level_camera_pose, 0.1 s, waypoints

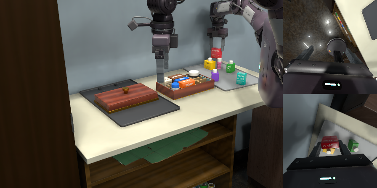R 425 568 2021, 0 100 1, 83 0 -56, 58. L 53 352 1012, 0 100 0, 17 0 99, 110. Base. Camera 682, -1 39 92, 100 4 0
R606642755500600501583500444058 L513588503500600500517500599110 B500500500

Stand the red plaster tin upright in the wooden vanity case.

R605637753500600500582500442056
